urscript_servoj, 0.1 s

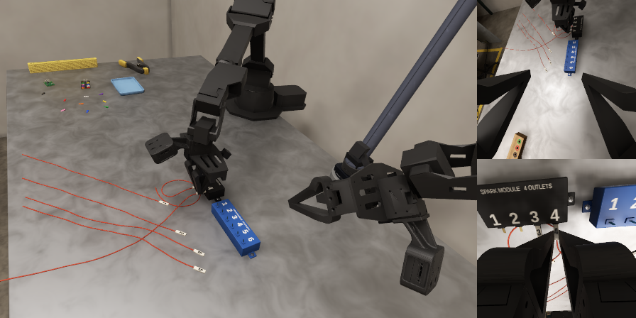R joints 55 35 76 -3 66 47, 366 -56 30, 8 2 -100, -15 99 1, 5. L joints 50 -28 134 9 26 143, 275 192 199, 42 -61 -68, -91 -27 -32, 66. Camera 510 448 490, -34 -74 -58, -93 35 10
servoj([0.9566, 0.6145, 1.3180, -0.0609, 1.1473, 0.8252]) # right
rq_move(236) # right
servoj([0.8724, -0.4804, 2.3399, 0.1543, 0.4592, 2.4927]) # left
rq_move(0) # left

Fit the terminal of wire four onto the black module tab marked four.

rq_move(178) # right
